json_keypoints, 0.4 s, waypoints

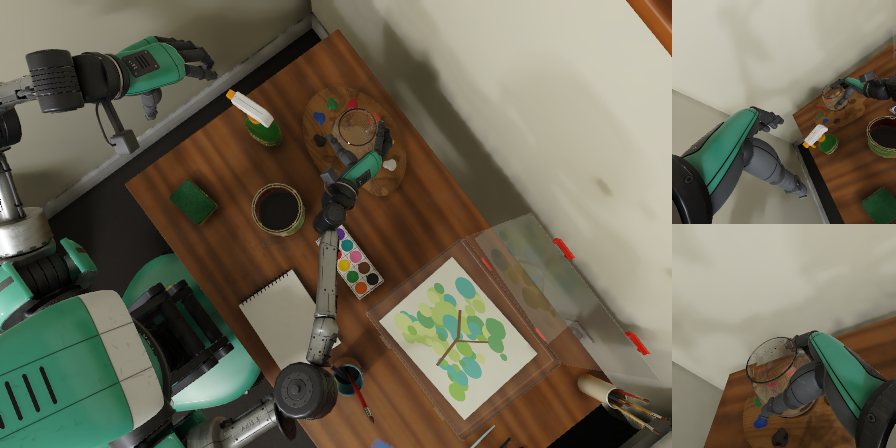R 776 98 869, 33 80 -50, 92 -39 -1, 96, tips 16 -9 124, 21 106 124, 3 109 125, -13 107 122, -28 99 105. L 535 266 1174, 0 0 -100, -100 0 0, 96, tips 15 12 123, 21 -106 124, 4 -106 125, -13 -107 122, -28 -104 102. Camera 570 -90 1980, 5 5 -100, 80 -60 1
{"right": {"points": [736.3, 1.7, 929.6, 722.7, 120.2, 870.0, 829.6, 75.1, 868.9], "thumb": [16.1, -8.6, 124.1], "index": [20.7, 106.1, 123.9], "middle": [3.5, 108.6, 124.8], "ring": [-13.4, 107.4, 121.6], "little": [-27.9, 99.0, 104.5]}, "left": {"points": [535.6, 266.2, 1294.2, 477.4, 266.1, 1174.2, 593.4, 266.2, 1174.1], "thumb": [15.1, 12.0, 123.1], "index": [21.1, -105.7, 124.2], "middle": [4.0, -106.2, 125.3], "ring": [-12.5, -106.9, 121.5], "little": [-28.1, -104.4, 102.2]}}

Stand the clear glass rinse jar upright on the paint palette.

{"right": {"points": [736.8, 1.1, 905.9, 729.4, 118.0, 846.6, 827.1, 75.6, 846.6], "thumb": [17.2, 27.4, 127.1], "index": [20.7, 86.1, 128.9], "middle": [3.5, 96.6, 126.8], "ring": [-12.4, 102.3, 122.6], "little": [-27.9, 97.0, 105.5]}, "left": {"points": [534.6, 265.7, 1294.6, 476.5, 265.7, 1174.7, 592.5, 265.7, 1174.6]}}
